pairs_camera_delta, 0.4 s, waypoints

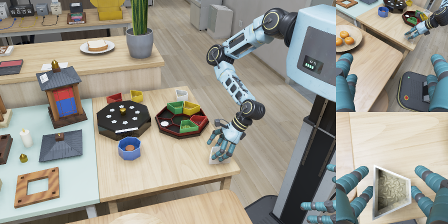R 188 152 1116, -53 73 44, -9 -57 82, 68, tips 19 -42 131, 19 42 131, -19 35 132, -19 -36 132. L 351 182 640, -54 8 84, 69 -53 49, 112, tips 19 66 131, 19 -66 131, -19 -66 131, -19 66 131. Base. Camera 1611, 0 -82 -57

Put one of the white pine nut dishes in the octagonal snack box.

R: position x=-47 y=-65 z=+23 rotation rx=+0.0 ry=+15.4 rz=+10.9 grip=+1 thumb thumb_x=+0 thumb_y=+0 thumb_z=+0 index index_x=+0 index_y=+0 index_z=+0 middle middle_x=+0 middle_y=-16 middle_z=-2 ring ring_x=+0 ring_y=+16 ring_z=-2 | L: position x=+0 y=-1 z=+0 rotation rx=-0.1 ry=+0.0 rz=+0.0 | base forward=+0 left=+0 turn_left=+0.0
